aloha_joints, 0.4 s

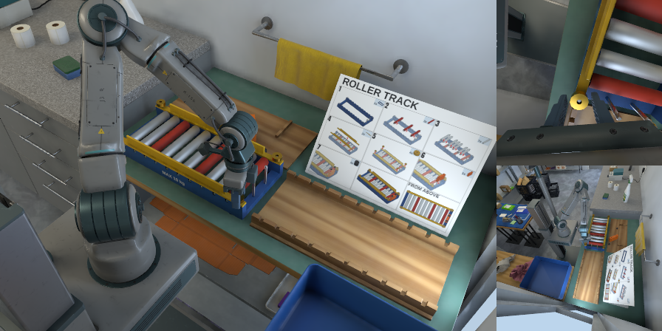R joints -45 45 -84 140 61 54 167, 349 -119 77, 0 0 -100, 94 35 0, 40. Torso joints 475. Base. Camera -247 -539 912, 59 39 -70, 56 -83 1
[-0.793, 0.787, -1.467, 2.446, 1.061, 0.943, 2.915, 0.37, 0.475, 0.000, 0.000, 0.000]

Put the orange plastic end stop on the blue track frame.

[-0.842, 0.808, -1.558, 2.418, 1.006, 1.025, 2.891, 0.37, 0.474, 0.000, 0.000, 0.000]
